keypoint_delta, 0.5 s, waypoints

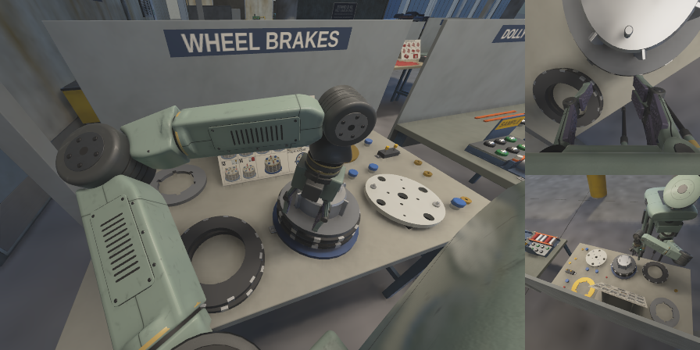R 94 355 281, -10 99 6, 90 11 -43, 65. Base. Head -34 40. Camera 507, 0 64 77, 100 0 0

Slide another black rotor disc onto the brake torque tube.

R392553537500502412506499545 B500500500 E500500
